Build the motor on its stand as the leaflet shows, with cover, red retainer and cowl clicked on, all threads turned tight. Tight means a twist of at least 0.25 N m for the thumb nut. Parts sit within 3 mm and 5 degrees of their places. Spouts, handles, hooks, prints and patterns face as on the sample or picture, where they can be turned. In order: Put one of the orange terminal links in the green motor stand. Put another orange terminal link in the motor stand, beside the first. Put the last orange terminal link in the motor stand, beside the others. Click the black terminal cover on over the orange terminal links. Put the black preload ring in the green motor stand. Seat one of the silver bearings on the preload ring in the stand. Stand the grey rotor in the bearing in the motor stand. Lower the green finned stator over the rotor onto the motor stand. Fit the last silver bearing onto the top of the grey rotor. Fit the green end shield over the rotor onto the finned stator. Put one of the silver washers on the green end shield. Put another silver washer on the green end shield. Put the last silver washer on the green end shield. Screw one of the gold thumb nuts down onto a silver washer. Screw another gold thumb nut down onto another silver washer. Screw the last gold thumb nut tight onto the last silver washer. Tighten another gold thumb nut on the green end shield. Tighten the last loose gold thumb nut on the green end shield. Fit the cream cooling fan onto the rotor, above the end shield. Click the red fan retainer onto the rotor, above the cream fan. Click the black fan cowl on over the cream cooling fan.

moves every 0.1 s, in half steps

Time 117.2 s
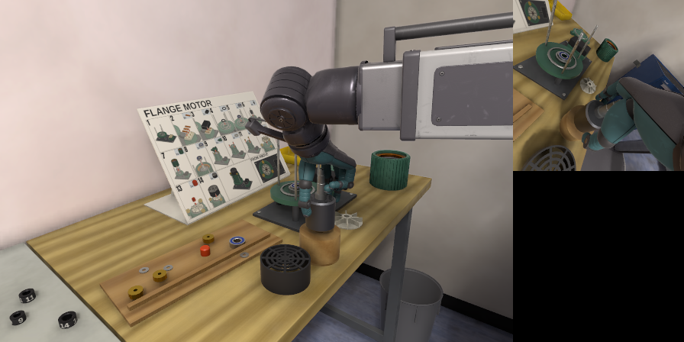C519 R526566389500600500570500572068t515506622i524590623m507589623r491532579l482532570e532514357

hold
Rt500504500i500498500m500497500
Rt500506500i500496500m500495500
Ri500495500
Ri500494500m500495500
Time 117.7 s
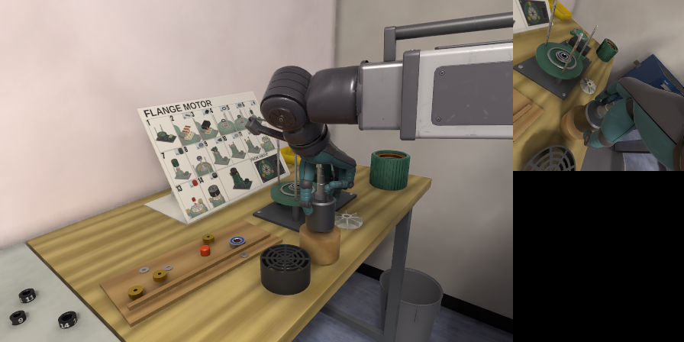C519 R526566389500600500570500572058t515511622i524585623m507584623r491532579l482532570e532514357

Ri500494500m500495500
Rt500501500i500494500m500495500
Rt500502500i500494500m500494500
Rt500503500i499500500m500499500
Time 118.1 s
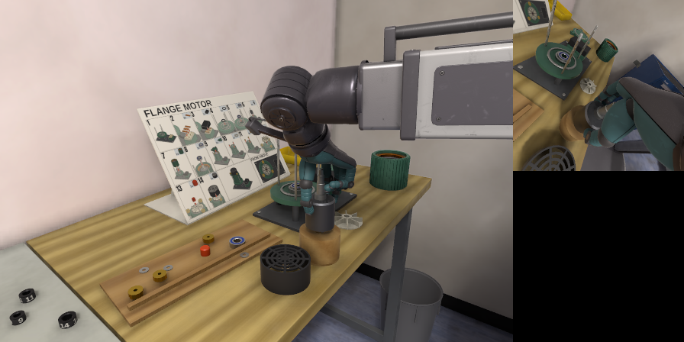C519 R526566390500600500570500572051t515513622i524579623m507579623r491532579l482532570e532514357

Rt500504500i500501500
Rt500507499i499495500m499494499r500500499
Rt502524494i499485499m499484496r501499496l501500497
Rt504538486i498477496m499476492l502499496
Rt504542483i498476495m499475491r500499496
Rt505542483i498475495m499474491r500499496l502499496
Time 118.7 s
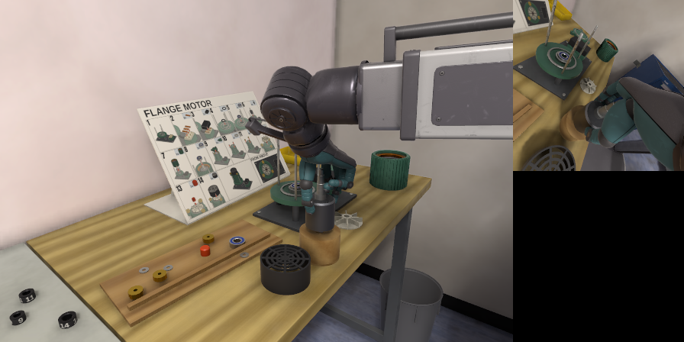C519 R526566389500600500570500572046t515516622i524578623m506577623r492531575l483531566e532514357

Rm500475491r500499496l501499496
Rt505542483r500499496l501499496
Rr500499496l501500496
R499494502r500499496
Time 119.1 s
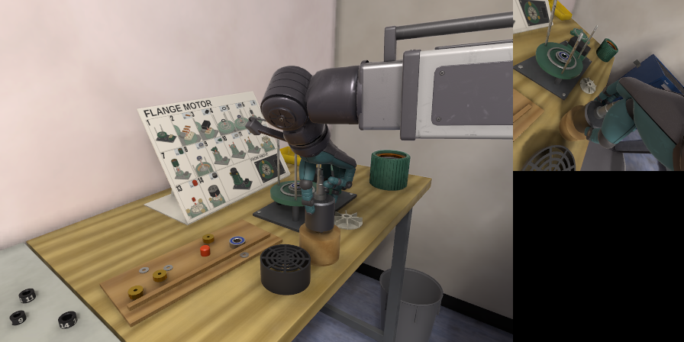C519 R526566389500600500570500572046t515516622i525577623m507577623r492529571l484530561e532514357

R499484502r500499496l500500498
R500462503t505543482r500499496l500500498
R500434503
R503420510r500500496l500501499
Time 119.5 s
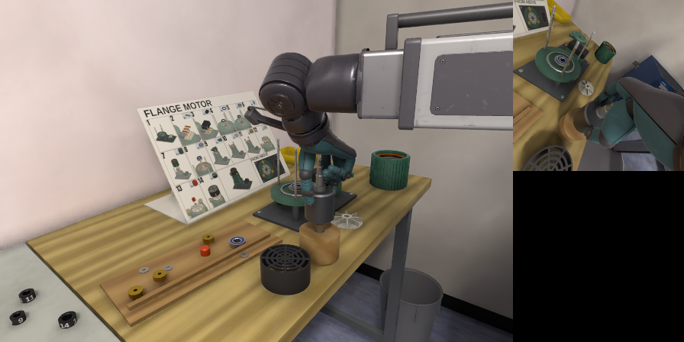C519 R525559390500600500570500572046t515516622i525577623m507577623r492528567l483530558e532509357

R506410522
R512420544
R517440568
R521456588
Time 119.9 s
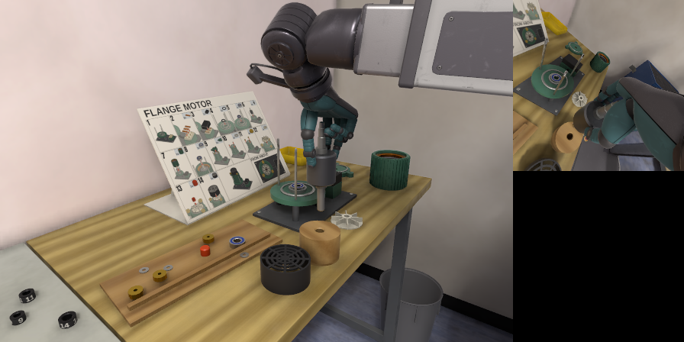C519 R528545398500600500570500572046t515516622i525577623m507577623r492528565l483531557e533497364

R524460598500500500500
R523466602
R520470600
R504480594
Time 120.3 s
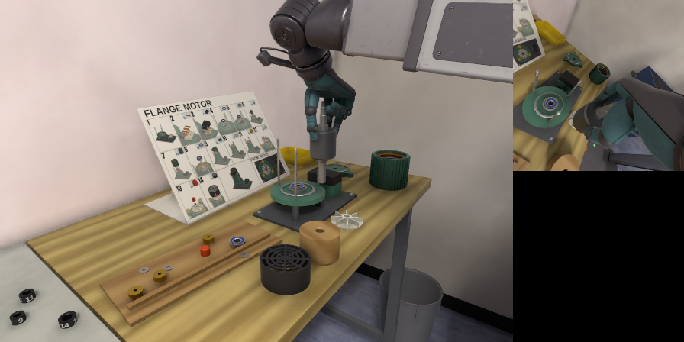C519 R532539416500600499570501572046t515516622i525577623m507577623r492528565l483531557e535492382

R482498584
R461518571
R448532559
R451534541
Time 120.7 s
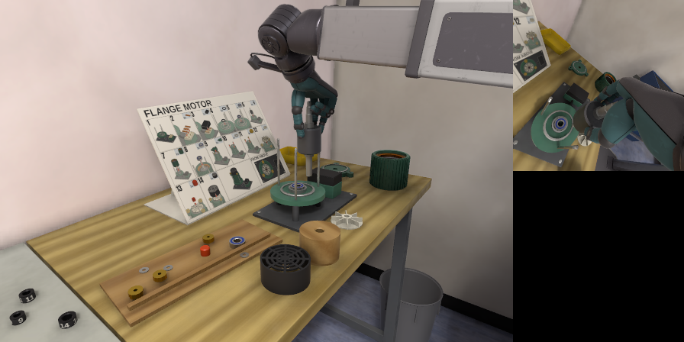C519 R526542434500600499570501572046t515516622i525577623m507577623r492528565l483531557e528495396

R465524523502498501500
R483510510
R495498504
hold
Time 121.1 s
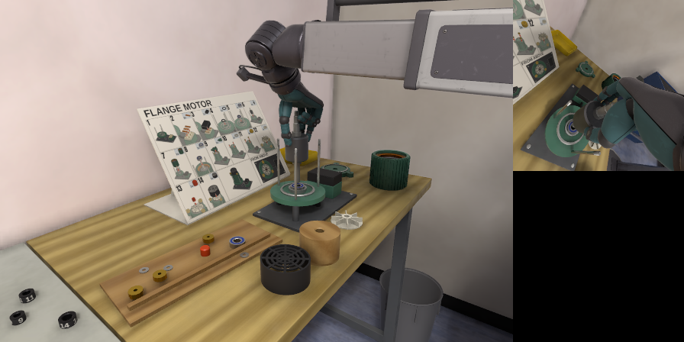C519 R521547438500600500569500572046t516516622i525577623m507576623r492528565l483531557e524499399

hold
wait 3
R501492498
R501490498
hold
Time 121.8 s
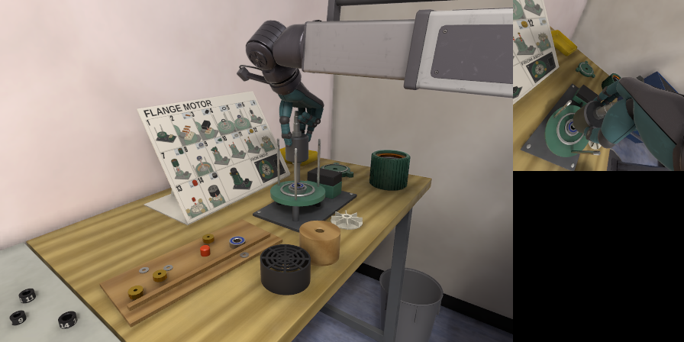C519 R521547437500600500569500572046t516516622i525577623m507576623r492528565l483531557e524499399

hold
hold
R501494498
R502496497499500502500
R501498496
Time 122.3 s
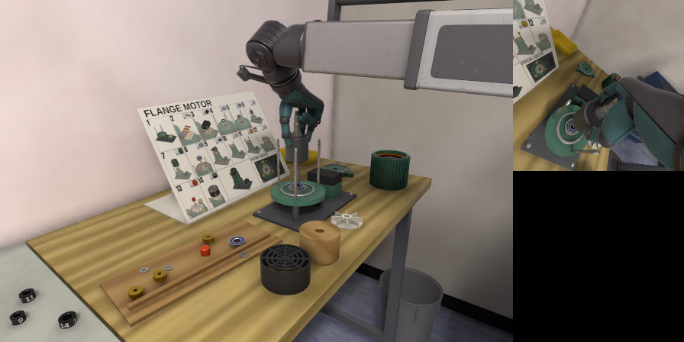C519 R521547437499600499569501572046t516516622i525577623m507576623r492528565l483531557e524499399

R501500498
R501504498
R502504501
R500504500
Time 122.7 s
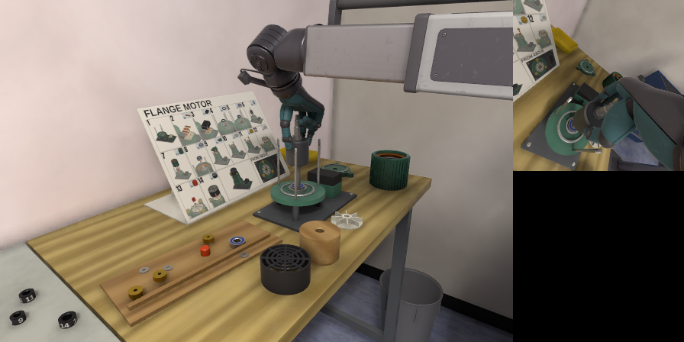C519 R521549437499600499569501572046t516516622i525577623m507576623r492528565l483531557e524500399

R500502500
R500502500
R500504500i496475495m499476492r500501498l501500500
R500506500
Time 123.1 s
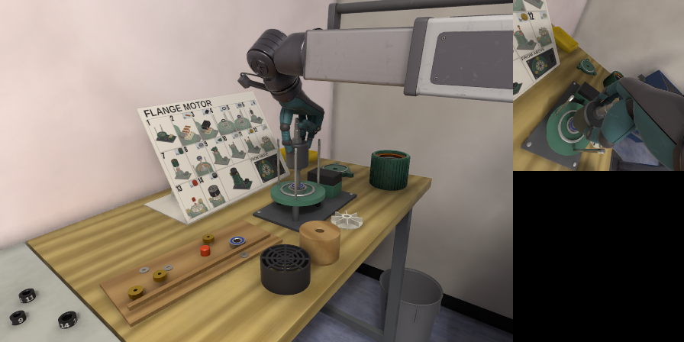C519 R521551437499600499569501572046t516516622i524577623m507576623r492529565l483531557e524502399

R500506500
R500506500
R500506500
R500506500
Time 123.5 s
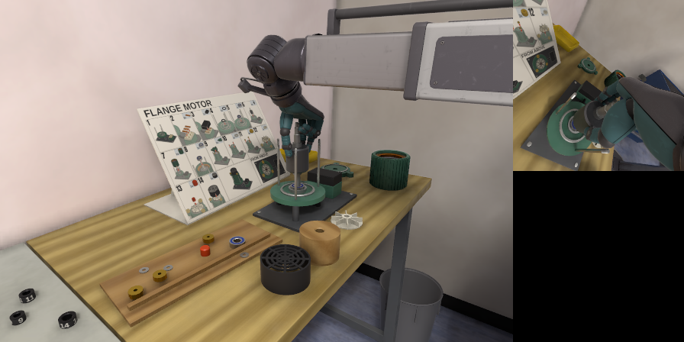C519 R521554437499600499569501572046t516516622i523577623m507577623r492529564l483531556e524504398

R502506501
R502504501
R500506500
R500506500
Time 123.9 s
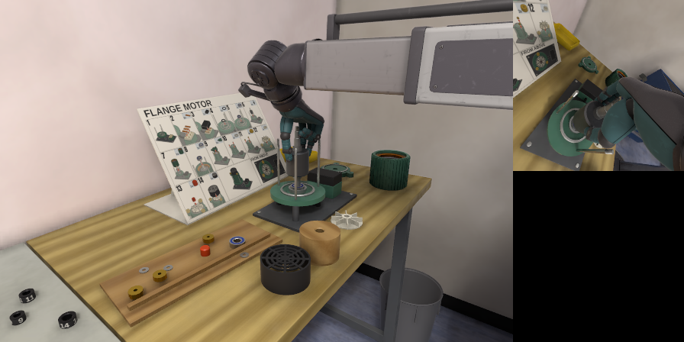C519 R521556437499600499569501572046t516516622i523577623m507576623r492529564l483531556e524506399

R500506500
R500506500
R500506500
R500506500
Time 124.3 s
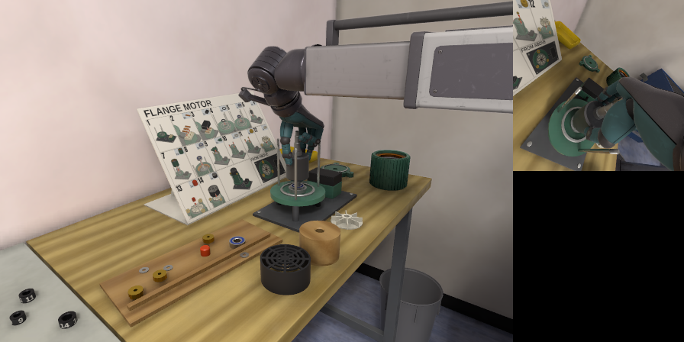C519 R521559437499600499569501572046t516516622i523577623m507577623r492529564l483531556e524508398

R500506500
R500506500
R500504500
R500502500
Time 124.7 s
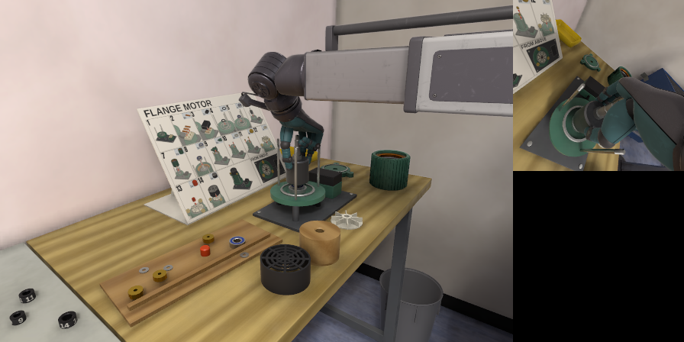C519 R521561437499600499569501572046t516516622i523577623m507577623r492529564l483531556e524510398

R500494500
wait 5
R500500500
R500506500t504545480i498474494m499475491
R500510500
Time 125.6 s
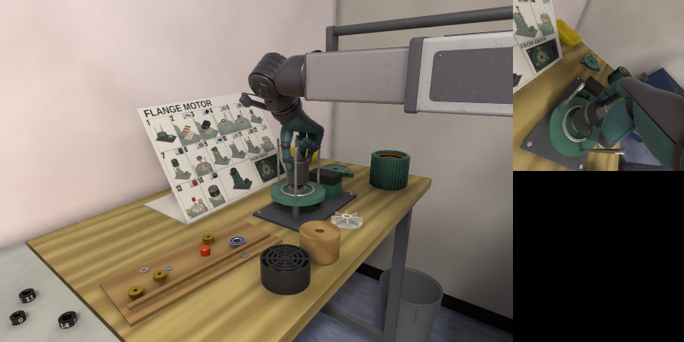C519 R521561436499600499569501572046t516516622i523577623m507577623r492529564l483531556e524511398

R499514502
R499520502
R499524502
hold
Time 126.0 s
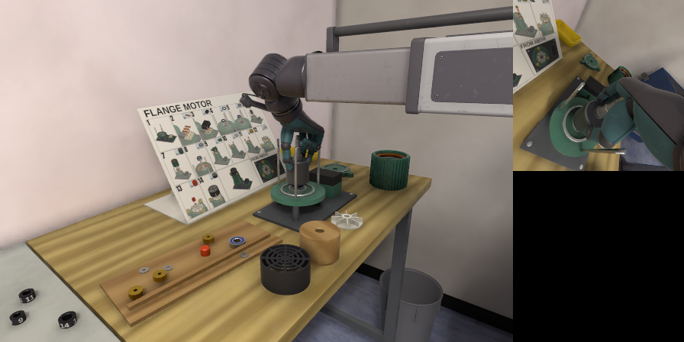C519 R521561436499600500569501572046t516516622i524577623m507577623r492529564l483531556e524511399

hold
R499514502
R499506502
R499498502
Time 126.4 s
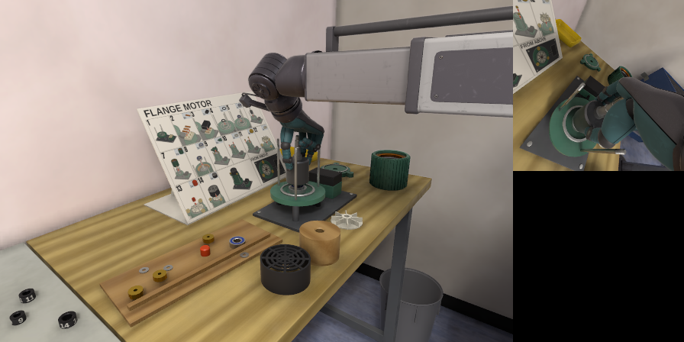C519 R521561436499600500569501572046t515516622i524577623m507577623r492529564l483531556e524511399

R500496500t503536489i498480497m498480494
R500496500t501513498i499493500m499493499r500500499
Rt500500499i500501500m501500500r500499500
Rt500500499m501501500r499500500
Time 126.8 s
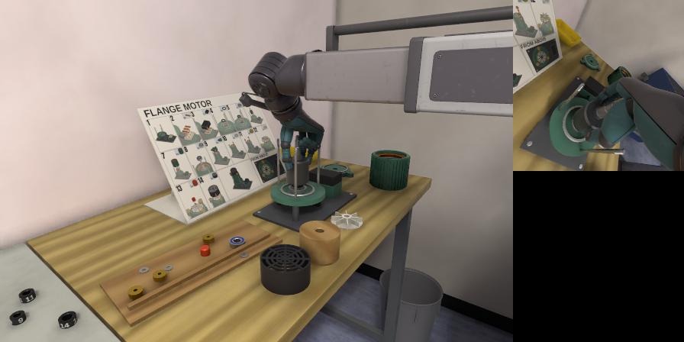C519 R521561436499600499569501572049t515514622i525579623m507578624r493529565l483531556e524510398

Rt500500499r500501500
Ri500501500m500500499r500501500
Rt500497500i500502500m500502499r500500499
Rt500493500i499506500m500506499r500500503l500499503
Rt500493500i499508500m499509500r499501505l499500505
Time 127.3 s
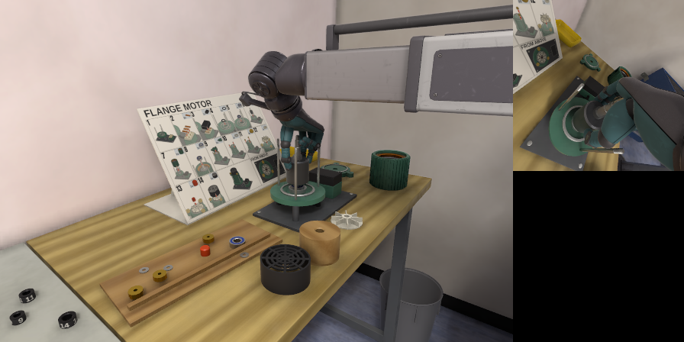C519 R521560436499600499569501572056t515511622i525582623m507582623r493529566l483531557e524510398

Rt500497500i499505500m499505500r499501506l499501510
Rt500501500i500501500m499501500l499501507
Ri500498500m500498500r500501503l500501503
Rt500502500r500501503l500501502
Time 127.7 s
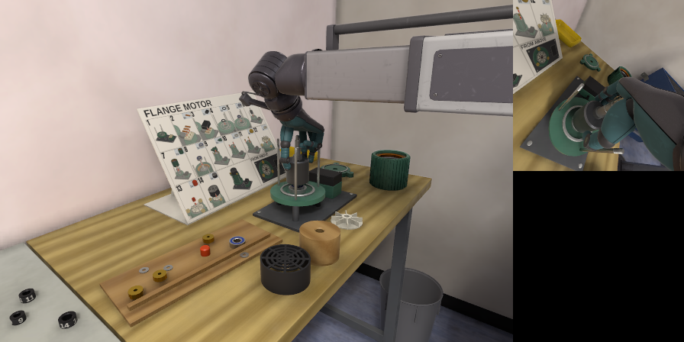C519 R521561436499600499569501572062t515509622i524586623m506586623r492531573l482531565e524510398

Rl500501502
Rr499501503l500501502
Rl500501502
Rr500500502l500501502
hold
R498502503r500500501
Rl501500502
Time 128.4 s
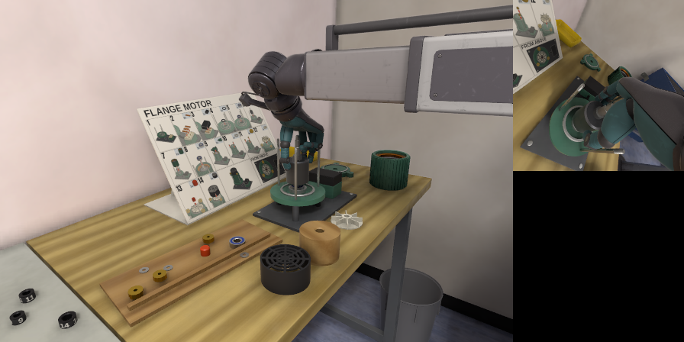C519 R521561437499600499569501572061t515510622i524585623m507585623r491531577l482533569e524510399

hold
Rl500500501
Rl500500501
R502496501
R502488501
R499474502
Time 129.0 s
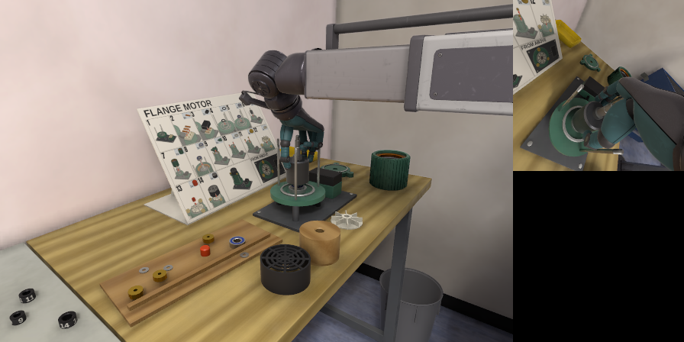C519 R521560437499600499569501572061t515510622i524585623m507585623r491532578l482533570e524509399

R499460502
R499454502
R500450503
R502450501
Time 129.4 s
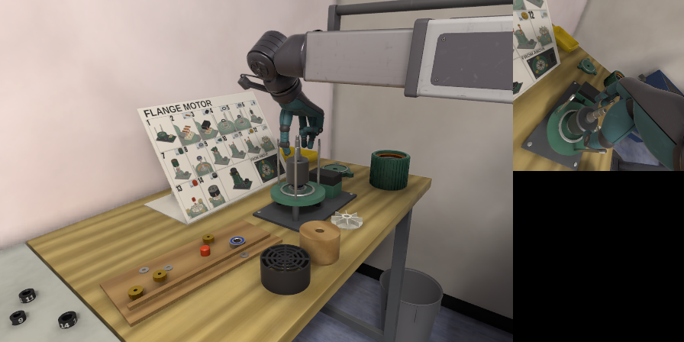C519 R521550437499600499569501572061t515510622i524585623m507585623r491532578l482533570e524501399

R500450503
R499458502
R499468502
R500482500
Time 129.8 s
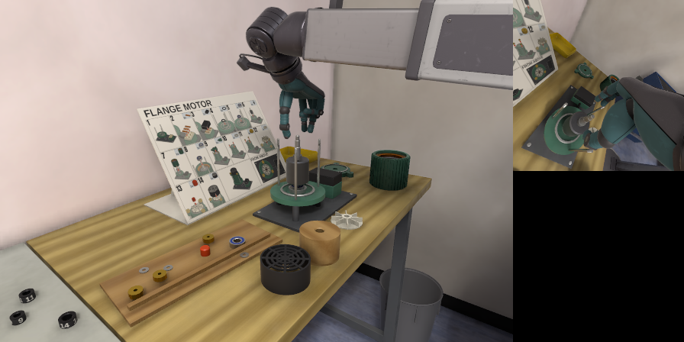C519 R521541437499600499569501572061t515510622i524585623m507585623r491532578l482533570e524494399

hold
hold
hold
Rt500499500i500503499m500501500
Rt499488502i500515496m500509499r499502506l500500502
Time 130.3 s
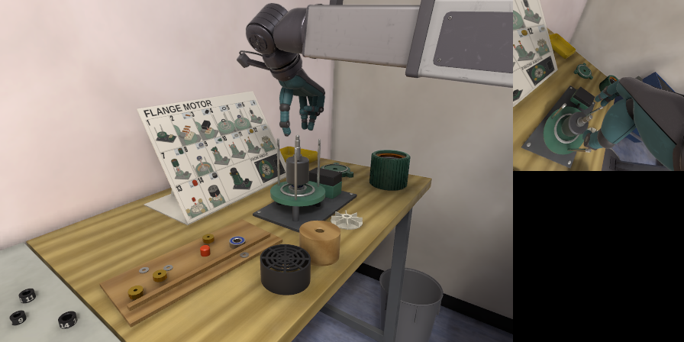C519 R521540436499600499569501572061t515510622i524586623m507585623r491532578l482533570e524493399

Rt499471498i499529489m499521495r497521527l497509517
Rt500461488i498537480m498536487r495560536l491536532
Rt499468484i497525484m498532485r497583519l488574517
Rt500482486i498516487r500572496l488576492
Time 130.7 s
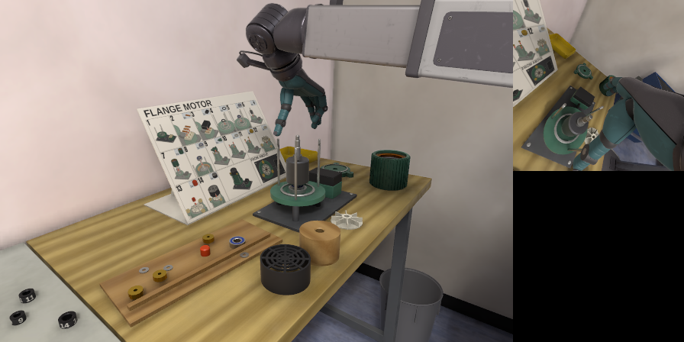C519 R521540436499600499569501572093t515470613i522624605m505620612r486588616l473571603e524493399

Rt500493492m499512491l494553475
Rt501497496r501516491l499522481
Rr500509494l501507491
R505502506500498500500t500502501i500495505m500495505r500499502l503496505
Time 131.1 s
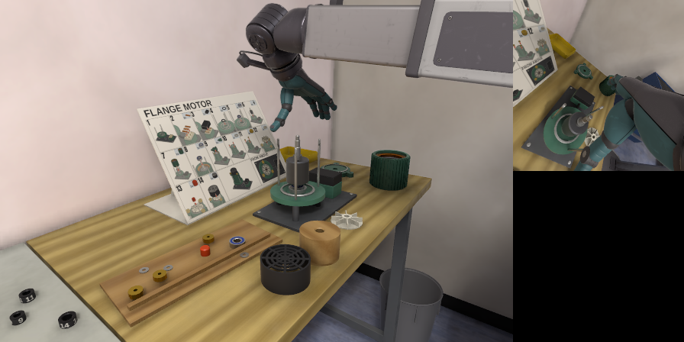C519 R521540436499600499569501572093t515463605i521630599m504632603r488629602l468623578e524493399

R516504512500494500500t500507504i500491507m500491508r500493507l503492510
R538508523500486500500t500509507i500489509m500489510r500489509l503490511
R561514536500478500500t500510508i500489508m500489508r500489508l502496504
R579520547500470500500t500511508i500496504m500495504r500494504l501496504
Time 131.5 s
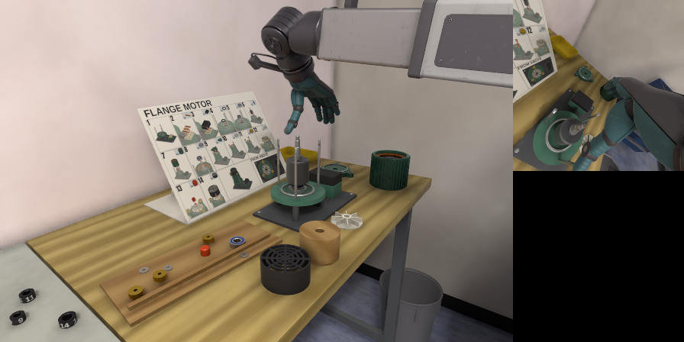C519 R528542441499600499562501579093t515472612i521619609m504620614r488619611l471614589e533495401

R589524552500466500500t500505503i500496503m500495503r500496503
R592526554500466500500t500502501i500497502
R592526554502466501500t500501499l500499501
R593526556503466500500t500502500
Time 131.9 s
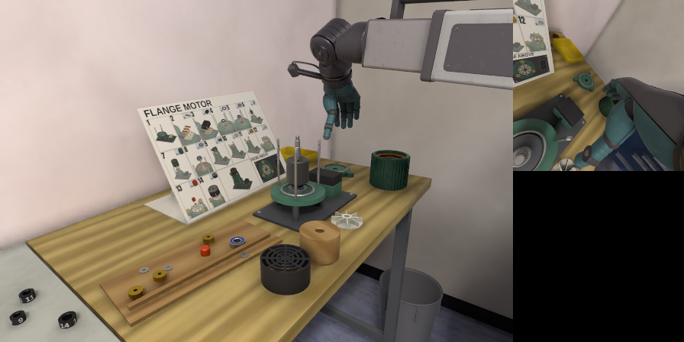C519 R547547452499600498541502591093t515478616i521614612m504615617r488615614l472611591e555499406

R593524556503466500500t500507503i500495502m500497501
R592524554503466500500t500501500i500500501m500500501
R592526554503466500500t500506502i500498501m500499500
R593526556500464500500t500498499i500502499m500502500
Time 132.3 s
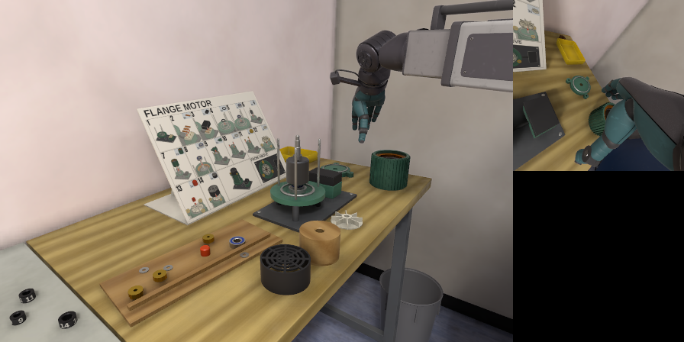C519 R567553463500600499516501599093t515482617i521612614m504614617r488615614l472611592e577503413

R592526557500464500500
R589526555503466500500
R584524551503470500500
R570518540503476500500
